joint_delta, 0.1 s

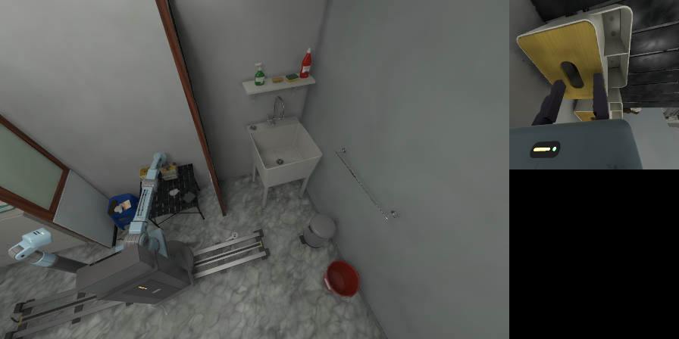R joints 25 79 15 28 -37 80 -120, 755 -279 572, 12 -2 -99, -97 20 -12, 45. Torso joints 262. Base. Camera -623 -508 2057, 53 -28 -80, -46 -89 0

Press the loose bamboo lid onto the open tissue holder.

R498510503491503479509500 B500500500
